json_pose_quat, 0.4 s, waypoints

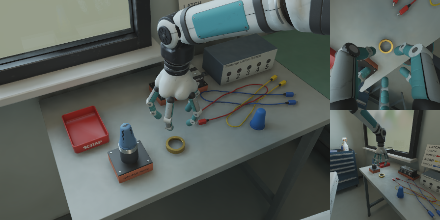R 517 201 138, 0 0 -100, -100 -1 0, 73, tips 0 -44 146, 42 -14 146, 26 36 147, -26 36 147, -42 -13 147. Base. Camera -30 404 702, 69 -22 -69, -31 -95 0
{"arm": {"position": [0.517, 0.201, 0.138], "rotation": [0.002, -0.711, 0.703, 0.000], "gripper": 0.073, "thumb": [0.000, -0.044, 0.146], "index": [0.042, -0.014, 0.146], "middle": [0.026, 0.036, 0.147], "ring": [-0.026, 0.036, 0.147], "little": [-0.042, -0.013, 0.147]}, "base": [0.000, 0.000, 0.000]}

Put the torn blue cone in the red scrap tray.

{"arm": {"position": [0.504, 0.258, 0.198], "rotation": [-0.001, -0.711, 0.703, 0.001], "gripper": 0.072, "thumb": [0.000, -0.045, 0.146], "index": [0.043, -0.014, 0.146]}, "base": [0.001, 0.000, 0.000]}
